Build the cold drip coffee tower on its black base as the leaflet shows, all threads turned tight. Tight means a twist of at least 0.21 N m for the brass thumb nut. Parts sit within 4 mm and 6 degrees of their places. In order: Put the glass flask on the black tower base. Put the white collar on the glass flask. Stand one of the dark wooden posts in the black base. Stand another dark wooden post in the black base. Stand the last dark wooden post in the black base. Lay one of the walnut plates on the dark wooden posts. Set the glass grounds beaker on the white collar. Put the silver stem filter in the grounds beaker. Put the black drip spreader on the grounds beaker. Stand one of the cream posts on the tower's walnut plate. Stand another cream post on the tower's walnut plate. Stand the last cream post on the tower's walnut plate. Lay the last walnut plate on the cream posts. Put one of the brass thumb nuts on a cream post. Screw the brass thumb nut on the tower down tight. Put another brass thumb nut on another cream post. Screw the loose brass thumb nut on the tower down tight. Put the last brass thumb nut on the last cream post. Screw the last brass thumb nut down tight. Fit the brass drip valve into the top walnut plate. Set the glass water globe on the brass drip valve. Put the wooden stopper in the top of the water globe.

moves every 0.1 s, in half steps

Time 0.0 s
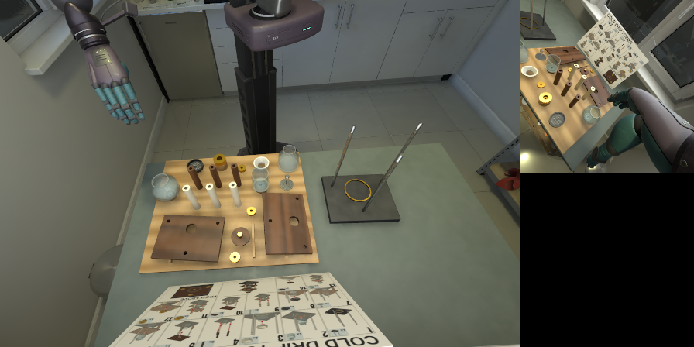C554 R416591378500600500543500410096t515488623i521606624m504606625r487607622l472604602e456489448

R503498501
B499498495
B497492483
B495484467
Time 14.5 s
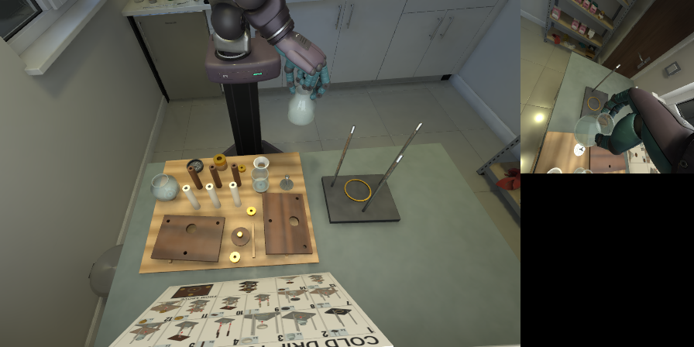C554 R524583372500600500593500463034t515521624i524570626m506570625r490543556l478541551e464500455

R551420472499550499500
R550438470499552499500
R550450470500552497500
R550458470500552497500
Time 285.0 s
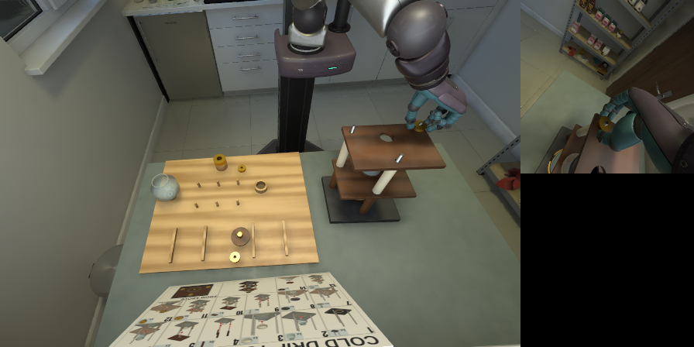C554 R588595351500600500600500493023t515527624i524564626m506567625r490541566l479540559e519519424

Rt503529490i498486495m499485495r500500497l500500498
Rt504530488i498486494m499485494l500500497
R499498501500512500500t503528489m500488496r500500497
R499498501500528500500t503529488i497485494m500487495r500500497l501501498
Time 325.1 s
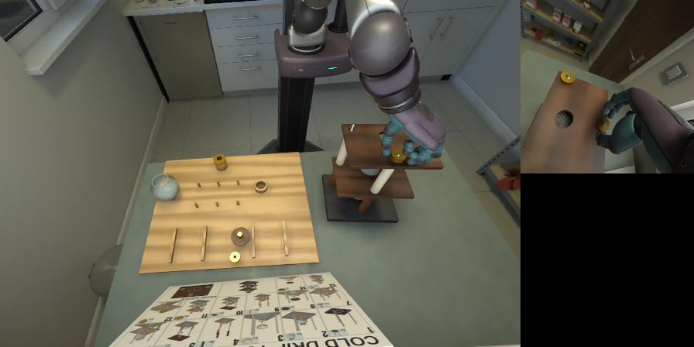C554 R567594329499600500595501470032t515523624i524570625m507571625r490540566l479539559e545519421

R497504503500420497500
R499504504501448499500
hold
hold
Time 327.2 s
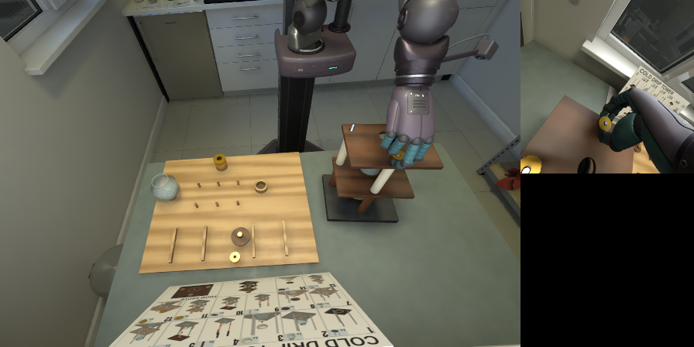C554 R567595329502600502480502402019t513529624i524563625m506563625r490540560l479541554e576515439

R501498501499636504500
R501498501499638504500t504516495r500501497l500500498
R500498503499640504500
R500500503500640503500
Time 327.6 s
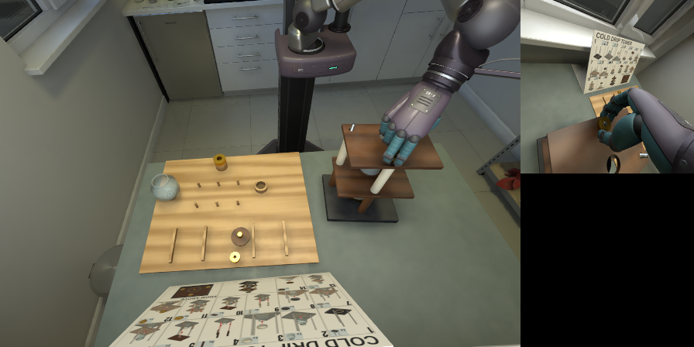C554 R567594329502600500425502434019t513528624i524562625m506563625r490541557l479541552e598533437

R500500503501636504500r499501499l500501499e505622397
R500500503503626503500
R499500501503606503500
R499498501501584501500t506516496r500502499
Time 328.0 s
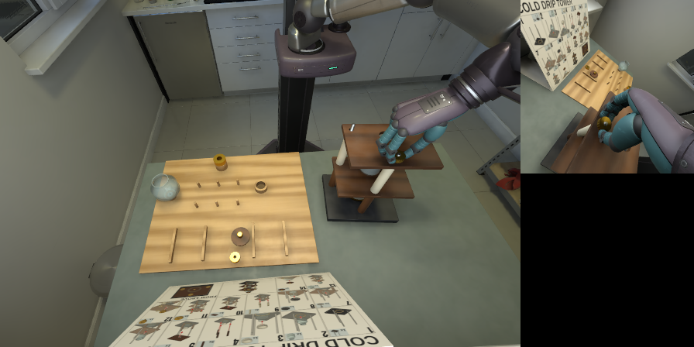C554 R567595329500600499400500504019t512529624i524562625m506563625r490542556l478542551e597550421

R499498501501556501500
R499498501503532500500
hold
hold
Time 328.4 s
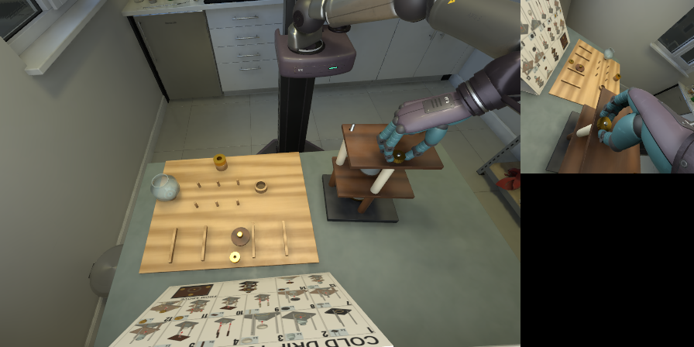C554 R567594329500600499403500523019t513529624i524563625m506563625r490543556l478542551e591554413

hold
hold
R500498503500488500500t505511497i499493498m500496498
R500498503500472500500t502503499i500498499m500499499
R500496503500446500500t500499500i500501500m500501500
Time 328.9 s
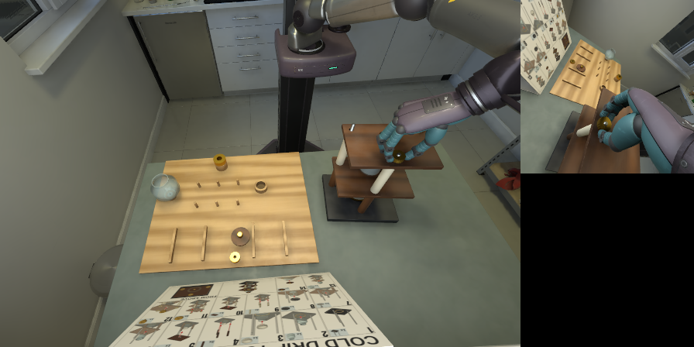C554 R567595329500600499402500519020t513528624i524563625m506564625r490543556l478542551e592553415

R500494503501422501500t500497500i500503500m500503500e557460575
R500494503501398501500t500495500i500506500m500505500
R500494506501380501500t501495500i500506500m500505500r500499502l500498504
R500496506501370501500t502498500i500504500m500504500r500498506l500499503
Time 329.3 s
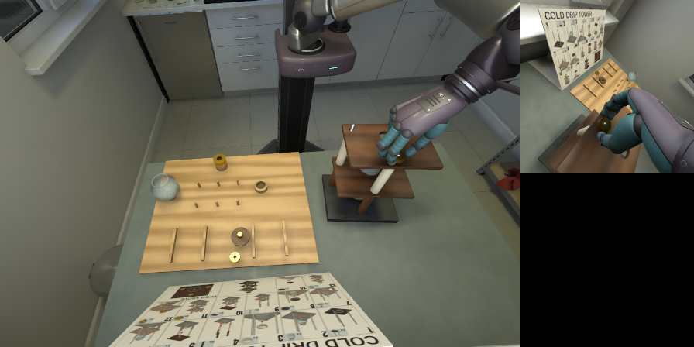C554 R568594328501600500404501472031t513523624i524569625m506569625r490543556l478541552e600544428

R499496507500366503500i500501500m500502500r500499504l501498504
R499498504500366503500r500497504l501498503
R500498503499366501500m500499500r500498504l501499503e398376544
R500498503499366501500
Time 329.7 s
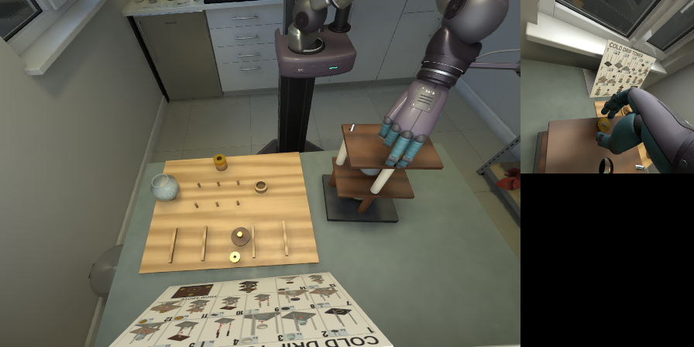C554 R567593329501600501439501421032t515523624i524570625m506571625r490540562l479538556e592526439

R500496503497368500500l500500502
R499494501496370501500r500501502
R499492501496370501500
R499492501494370500500l500501501e353480454
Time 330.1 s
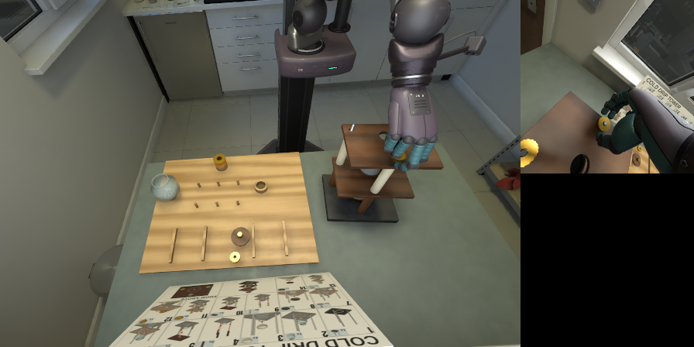C554 R567594329500600502513502401032t515523624i524570625m506570625r490540565l478538559e567512438

R499492501496366499500e377506441
R499494501497364497500
R499494501499364496500
R497498503499370496500
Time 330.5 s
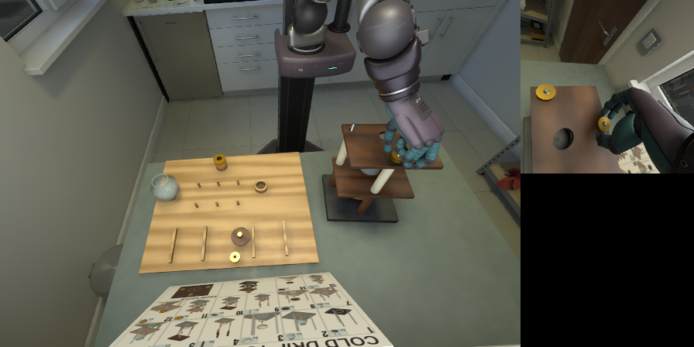C554 R568594329498600501575502434032t515523624i524570625m506570625r490540566l478539560e550514428

R497500503499378496500
R494502503500398497500
R496504501500420497500
R496504504501448499500
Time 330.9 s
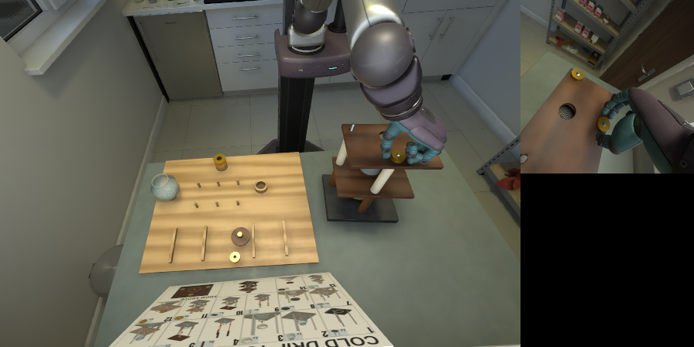C554 R567594329499600500599501487032t515523624i524570625m506570625r490540566l478539560e542524415

hold
R497500503500488500500
hold
R499498501
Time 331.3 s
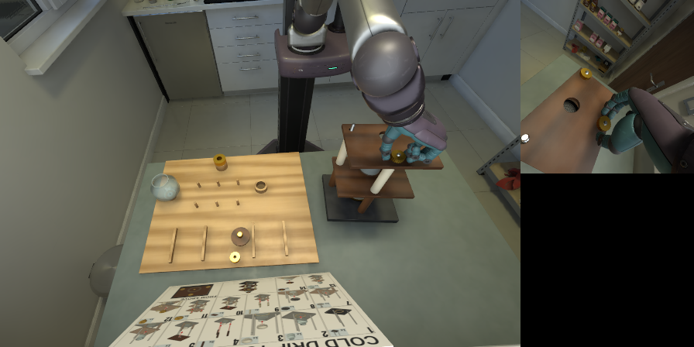C554 R567595329500600500600500499032t515523624i524570625m506570625r490540566l478539560e541528412

hold
R500498503500502500500t500504500i500495500m500496500
R500498503500508500500
R497498503500520500500t500504500i500495500m500496500
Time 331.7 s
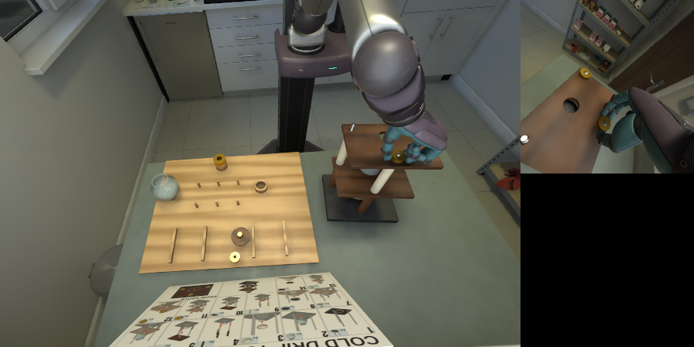C554 R567595329500600500600500497025t515527624i524566625m506567625r490540566l478539560e542527412

R497498503499540499500t500503500i500495500m500496500e512468530
R497498503499564499500t500503500i500495500m500496500
R497498503500594500500t500498500i500500499m500496500
R499496501500618500500t501501500i499497499m500499500
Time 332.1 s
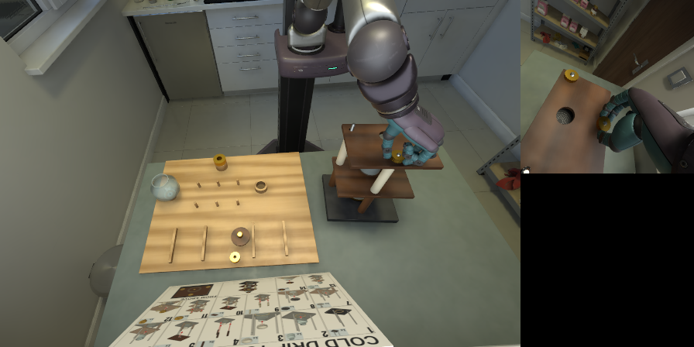C554 R567595329500600500593500462022t514526624i524564625m506563625r490540566l478539560e544521419

R499496501500632500500t502509498i499495499m500498499r500500499l501500499
R500496503499636501500t503517496i499492498m500495497r500500497l501500497
R500496503499634501500t503519495i499492498m500493497e600466579
R501494501497632500500i498491498m500492497r500500497l501500497
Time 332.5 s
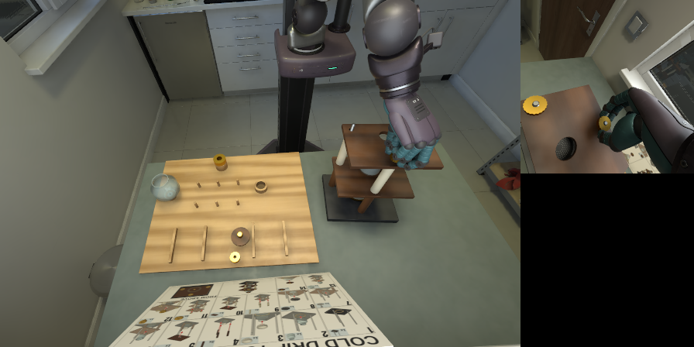C554 R567595329500600502544502410020t513528624i524563625m506563625r490540563l479539557e554511433

R501494501497628500500t504518495r500500497
R501494501497628500500l500500498e669544541
R501496501499630501500r500500497l500500498
R501496501497634503500
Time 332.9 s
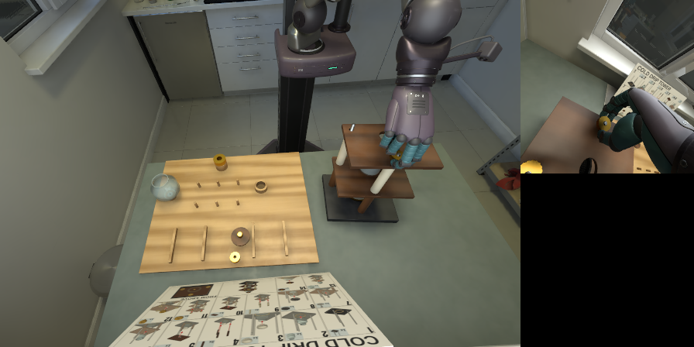C554 R567595329502600502475502403020t514528624i524563626m507563625r490540560l479540554e578515440

R503498503499638504500r500501497l500501498
R501498501499640504500
R501498501499642504500
R501500501500640503500t505518495r500501499l500501498
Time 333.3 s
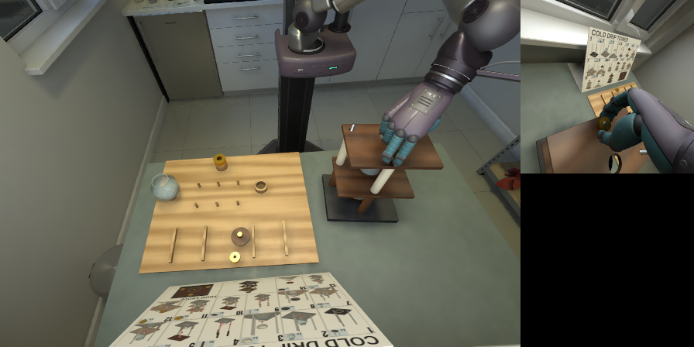C554 R567595329502600500415501447020t513528624i524562626m507563625r490541557l479541552e599535436

R501500501500632503500
R501500501501622501500
R500500500503600503500r499501499
R500500500503576503500
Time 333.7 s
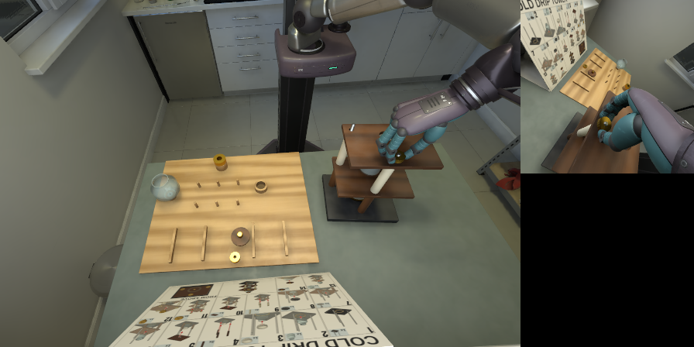C554 R567595329500600499400500508019t513529624i524562626m507564625r490542556l478541551e596550420

R500498500501548501500
hold
R500498503501510499500
Rt506517495i499492497m499490496r500501499
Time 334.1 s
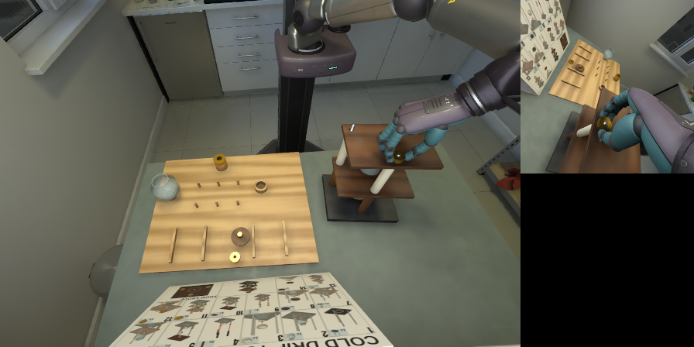C554 R567595329500600499403500523019t513529624i524562626m507564626r490542556l478541551e590554413

hold
hold
R499498501500488500500t503509498i499495499m500495498e513504507
R499496501500472500500t500501500i500499500m500499500
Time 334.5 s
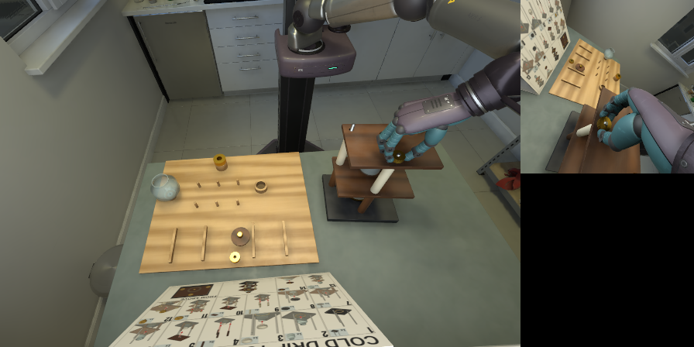C554 R567595329500600500402500521020t514528624i524563626m506564626r490543556l478541551e590554413

R500496503500446500500t500498500i500502500m500502500
R500494503500422500500t500496500i500504500m500504500
R499494504500398500500t500494500i500508500m500506500r500499502l500499501
R500494506501380501500t500496500m501505500r500499504l501497503
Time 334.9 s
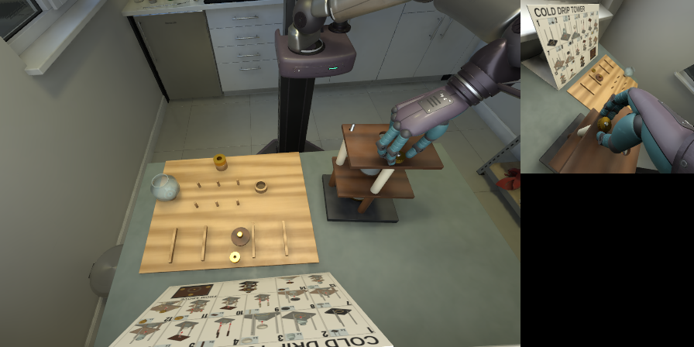C554 R568594328501600500402501479031t514523624i524569626m506570626r490542557l478541551e598548424

R499496507500368503500t501499500i500503500m501502500r500497505l501498505e513402602
R500496506500364503500r500499506
R499498504499362501500
R499498501499362501500r500501503l500501503
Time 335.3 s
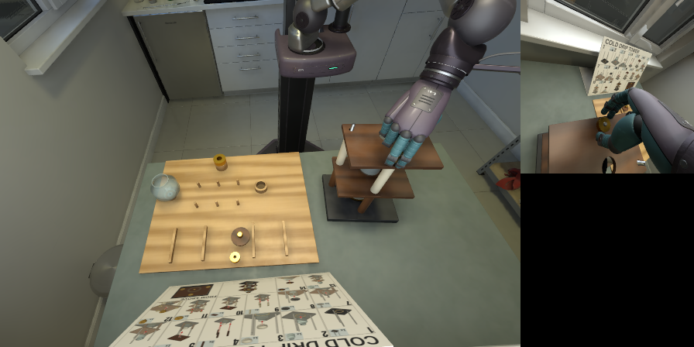C554 R568594329501600501434502425032t515523624i524571626m507571626r490541563l479539556e597531438

R497498503497364500500r500500502
R499494501497366500500r500500502l500500502
R500492503496370501500l500500502e326424480
R500490503494370500500r500499501e340456466
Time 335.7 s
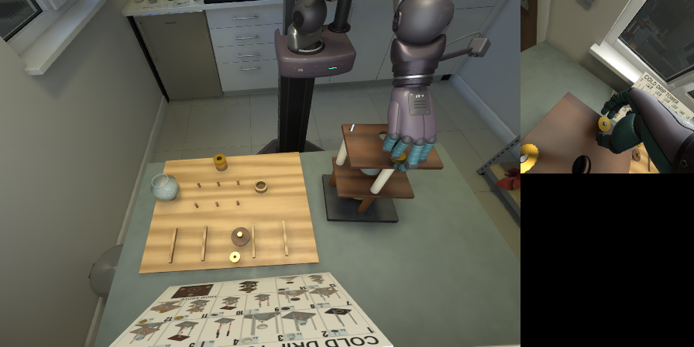C554 R567594329500600502508502400032t515523624i524570626m507571626r490541565l478539559e572513439

R500492503496370499500l501500501
R499492501497366497500
R497494500497364497500
R496494501499362496500
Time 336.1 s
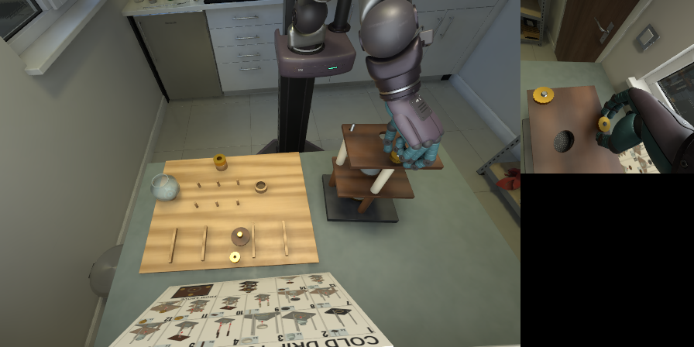C554 R568594329498600501572502430032t515523624i524570626m507571626r490540566l479539560e552512430

R496498501499366496500
R497498503499374496500
R496502501499394496500
R494504503500418497500
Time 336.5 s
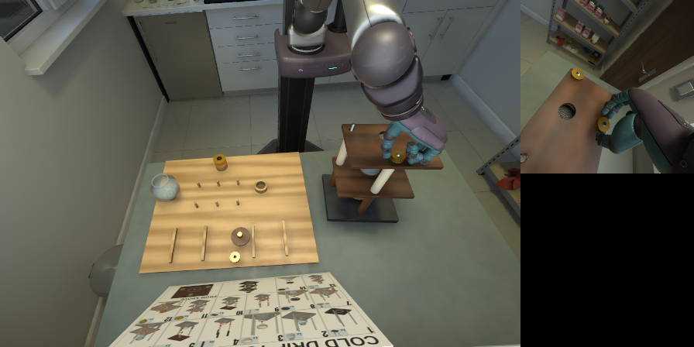C554 R568594329499600499599501489032t515523624i524570626m507571626r490540566l479539560e543523416

R496504504501446499500
hold
hold
hold
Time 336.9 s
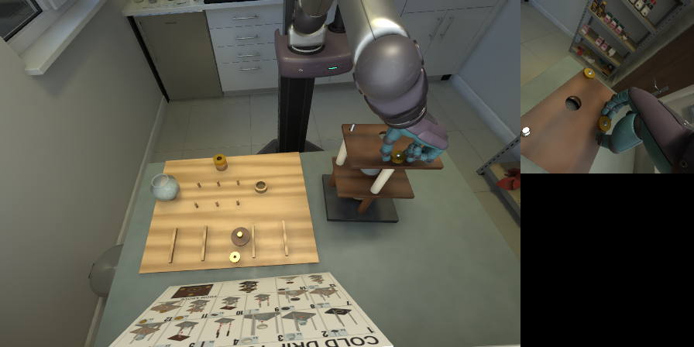C554 R567595329500600500600500506032t515523624i524570626m507571626r490540566l479539560e541529411

hold
R499498501500506500500t500503500i500496500m500497500e507500501
R499498501500514500500t500505500i500493500m500494500e508490509
R497498503500534500500t500505500i500493499m500494499
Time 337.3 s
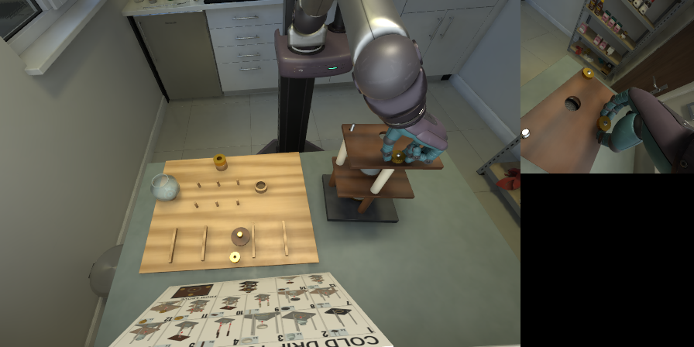C554 R567595329499600500600501502024t515527624i524565626m507566626r490540566l479539560e542529411

R497498503499556499500t500505500i500493499m500494499
R497498503499588499500t500499500i499498500m500494500
R497496503500614500500t501503499i499498499m499499499
R497496503500632500500t502511497i499495498m499497498r500501498l500500498e556424597
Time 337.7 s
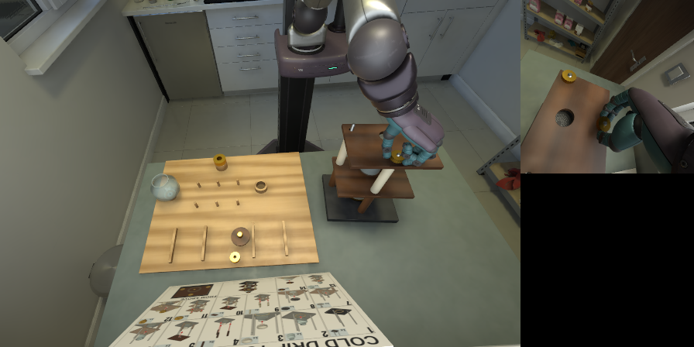C554 R567595329500600500594500465022t514526625i524564626m507563626r490540566l479539560e544520420

R499496501500640500500t503518495i499492497m499494497r500500497
R500494503497638500500t503518495i498491498m500493497r500500497l500500497
R501494501497636500500r500500497
R501494501497630500500r500500497l501501498e632500560
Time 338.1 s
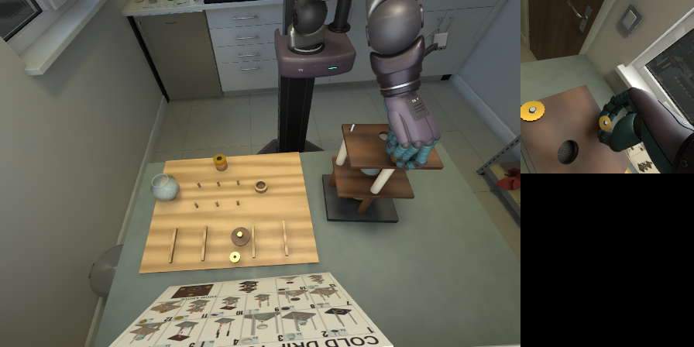C554 R567595329500600502536501407020t514528624i524563626m506563625r490540562l479540556e556511434

R501494501497628500500i499491497r500500497l501501498
R501494501499628501500r500500497l500501498
R503496500497634503500
R503496500499638504500r500501497l500500498
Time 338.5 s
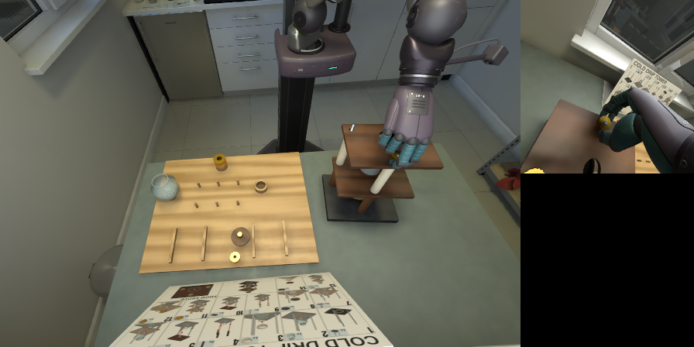C554 R567595329502600502467502406019t514528624i524563625m506563624r490540559l479541554e581517440

R503496500499642504500e650646473
R501498501499644504500l500501498
R501498501499644504500
R501498501499640504500t505518495r499501499l500501499
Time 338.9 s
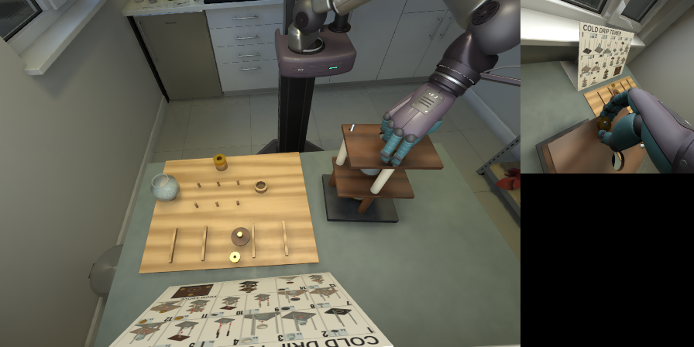C554 R567595329502600500415501447020t513528624i524562625m506563625r490541557l478542552e600538434

R500498500500630503500
R499498501501610501500
R499498501501586501500t506517495m499492497r500502499
R499498501503560500500
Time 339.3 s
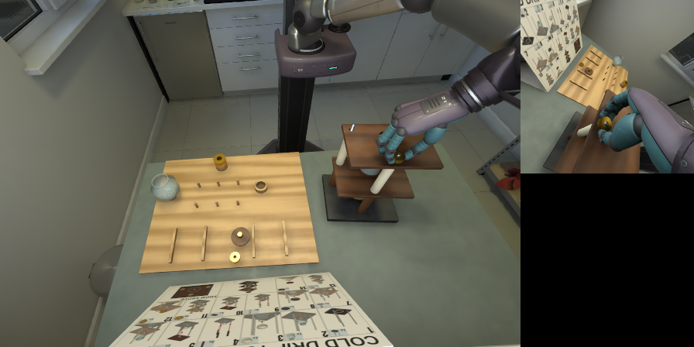C554 R567595329500600499401500513019t513529624i524562625m506564625r490543556l478542551e595551418

hold
hold
hold
hold
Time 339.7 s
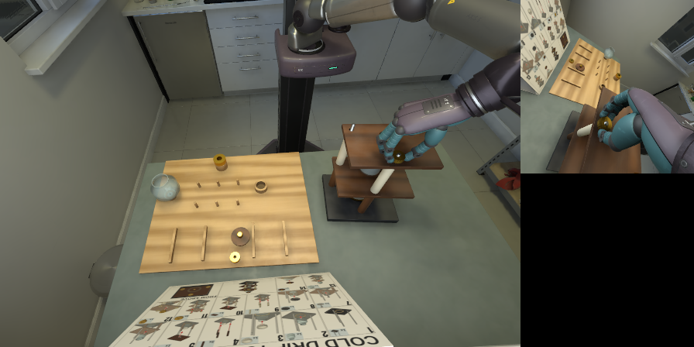C554 R567595329500600499403501523019t513529624i524562625m506564625r490543555l478542551e590554413

R500498503501500501500
hold
hold
R497496503500488500500t504512497i499494498m500493498
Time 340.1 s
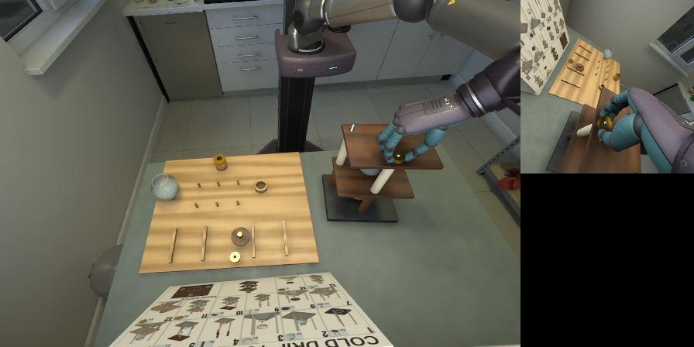C554 R567595329500600500403500523019t514529624i524562625m506564625r490543555l478542551e590554413

R499496504500472500500t501504499i500498499m500498499
R499494504500446500500t500499500i500501500m500501500e549474553
R499494504501422501500t500497500i500503500m500503500
R499492504500396500500t500496500i500505500m500505500
